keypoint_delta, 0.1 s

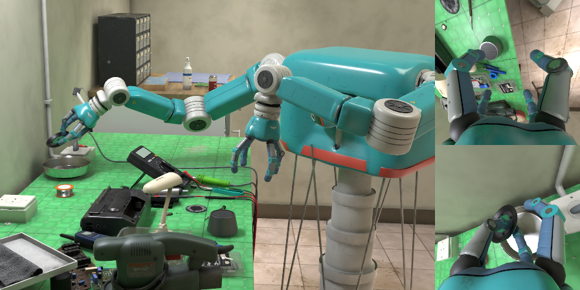R -466 439 1811, -78 62 -4, 59 76 26, 0, tips 0 4 116, 44 0 123, 0 13 125, -61 0 123. L 99 404 1357, -16 99 -2, 88 15 46, 96, tips 0 54 123, 54 0 123, 0 -55 123, -54 0 123. Camera 572, 1 25 97, 100 -2 0

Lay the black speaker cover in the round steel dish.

R500505500500499499499499499t500510491i500500500m500482491r501500500 L500500500504501502496500498t500500500i501500500m500499500r500500500
